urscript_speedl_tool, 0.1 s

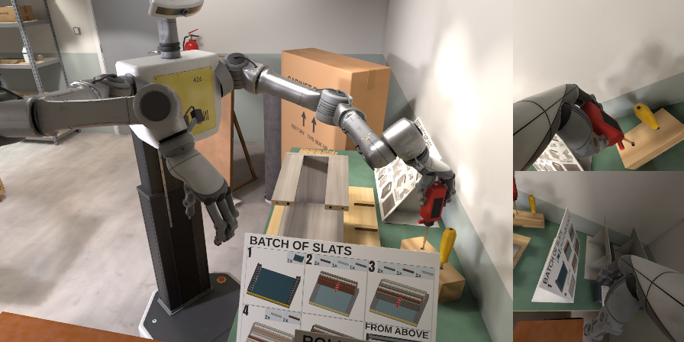R -104 400 585, -11 98 14, 77 17 -61, 79, tips 11 3 134, 24 99 136, 7 98 136, -11 100 132. L 464 538 851, 4 100 9, -98 5 -19, 35, tips 15 -26 133, 29 -77 136, 9 -78 136, -11 -64 130. Base. Camera 1509, -1 45 89, 100 3 0

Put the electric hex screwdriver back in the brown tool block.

speedl(in_tool([0.000, 0.000, 0.000, 0.00, 0.00, 0.00]), a=5) # right
rq_move(61) # right
set_thumb([0.000, 0.000, 0.000]) # right
set_index([0.000, 0.000, 0.000]) # right
set_middle([0.000, 0.000, 0.000]) # right
set_ring([0.000, 0.000, 0.000]) # right
speedl(in_tool([-0.002, 0.008, 0.025, 0.00, 0.00, 0.00]), a=5) # left
rq_move(206) # left
set_thumb([0.000, 0.000, 0.000]) # left
set_index([0.000, 0.000, 0.000]) # left
set_middle([0.000, 0.000, 0.000]) # left
set_ring([0.000, -0.036, 0.008]) # left
set_base([0.000, 0.000, 0.00])
